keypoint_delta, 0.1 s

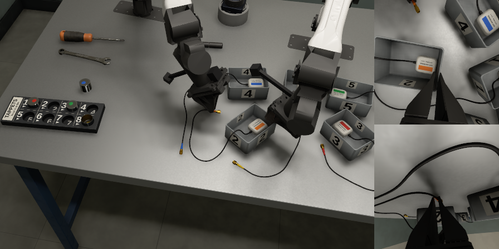R 58 838 730, 55 79 -28, 45 1 90, 8. L 204 802 673, -17 97 20, 76 1 64, 9. Camera 851, -1 78 63, 100 1 0

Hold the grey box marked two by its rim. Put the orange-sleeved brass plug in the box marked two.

R502502498506496503498496488 L500500500493500495506500506
